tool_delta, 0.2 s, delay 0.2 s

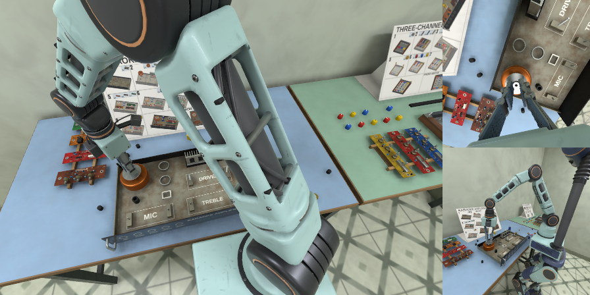R -287 555 324, 0 100 0, 77 0 -64, 16. Base. Camera 644, 0 81 59, 100 0 0

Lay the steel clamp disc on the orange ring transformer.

R500500510500500500484
